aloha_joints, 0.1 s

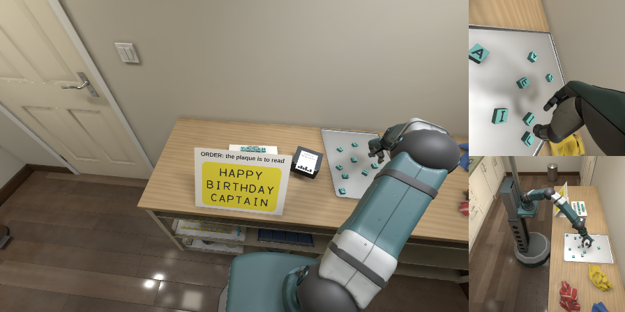R joints 34 52 74 19 -50, 635 -412 72, -14 -46 -88, 98 8 -20, 20, tips 15 23 124, 15 71 125, 6 43 74. Torso joints 620. Base. Camera 17 181 747, 63 7 -77, 12 -99 0
[0.598, 0.912, 1.287, 0.332, -0.877, 0.21, 0.015, 0.023, 0.124, 0.015, 0.071, 0.125, 0.006, 0.043, 0.074, 0.620, 0.000, 0.000, 0.000]

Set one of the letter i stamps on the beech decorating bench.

[0.618, 0.973, 1.234, 0.315, -0.916, 0.21, 0.016, 0.023, 0.124, 0.015, 0.071, 0.125, 0.006, 0.043, 0.074, 0.620, 0.000, 0.000, 0.000]
